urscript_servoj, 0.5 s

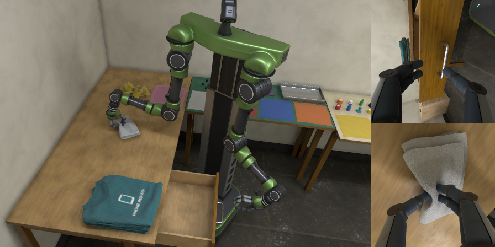R joints 62 1 104 15 -89 138, 259 -561 814, -29 9 -95, -91 30 30, 9, tips 0 -12 142, 12 13 145, -12 14 145. L joints 79 -12 86 20 -97 -140, 228 335 725, 48 -81 -34, -18 29 -94, 40, tips 0 29 146, 12 -28 146, -12 -28 146. Torso joints 629. Base. Camera 1186 646 2113, -61 -45 -65, -62 78 5
servoj([1.0882, 0.0135, 1.8203, 0.2696, -1.5463, 2.4023]) # right
rq_move(238) # right
set_thumb([0.000, -0.012, 0.142]) # right
set_index([0.012, 0.013, 0.145]) # right
set_middle([-0.012, 0.014, 0.145]) # right
servoj([1.3823, -0.2070, 1.5052, 0.3409, -1.6984, -2.4372]) # left
rq_move(175) # left
set_thumb([0.000, 0.029, 0.146]) # left
set_index([0.012, -0.028, 0.146]) # left
set_middle([-0.012, -0.028, 0.146]) # left
set_torso([0.629])
set_base([0.000, 0.000, 0.0000])

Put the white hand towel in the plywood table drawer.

servoj([1.1367, -0.0259, 2.0192, 0.3692, -1.6597, 2.3733]) # right
rq_move(255) # right
set_thumb([0.000, 0.005, 0.134]) # right
set_index([0.012, -0.001, 0.139]) # right
set_middle([-0.012, 0.000, 0.140]) # right
set_base([0.000, 0.000, 0.0004])
